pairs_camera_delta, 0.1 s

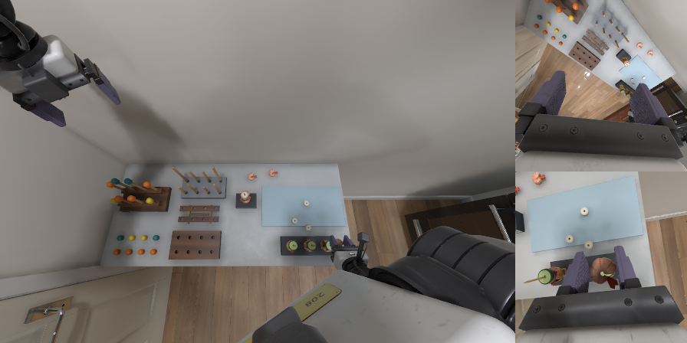R 296 254 676, 0 -36 93, 100 0 0, 38. L -333 -130 360, 0 36 93, 86 -47 18, 94. Base. Head -30 69. Camera 925, 0 -36 -93

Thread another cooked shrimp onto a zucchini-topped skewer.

R: position x=+0 y=+4 z=+7 rotation rx=-0.1 ry=+0.0 rz=+0.0 grip=-2 | base forward=+0 left=+0 turn_left=+0.0
